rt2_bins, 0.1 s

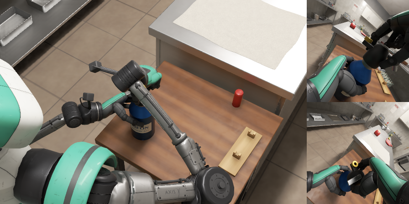R 448 -183 197, -1 0 -100, 100 -6 -1, 46, tips 15 15 124, 24 76 125, 6 77 125, -10 43 56, -22 42 51. L 447 -191 101, -1 -95 -31, -100 1 0, 69, tips 15 -6 124, 21 -89 125, 4 -91 125, -12 -92 121, -27 -89 109. Camera -235 -449 1135, 57 19 -80, 31 -95 0

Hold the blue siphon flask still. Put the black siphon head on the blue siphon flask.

0 128 128 128 128 128 128 126 128 127 128 128 129 128 128 128 128 128 128 128 128 128 128 128 128 128 128 128 128 110 128 128 128 128 128 128 128 128 128 128 128 128 128 128 128
